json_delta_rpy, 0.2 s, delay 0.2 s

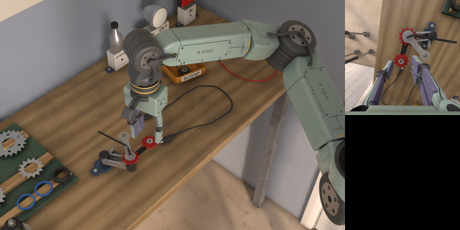R 702 -21 109, 0 0 -100, 100 -10 0, 45. Camera 361 633 940, 27 -63 -72, -92 -39 0

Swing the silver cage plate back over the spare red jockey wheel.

{"arm": {"position": {"x": 14.1, "y": 2.7, "z": 1.4}, "rotation": {"roll": 0.1, "pitch": 0.0, "yaw": 22.1}, "grip": 0.13}}
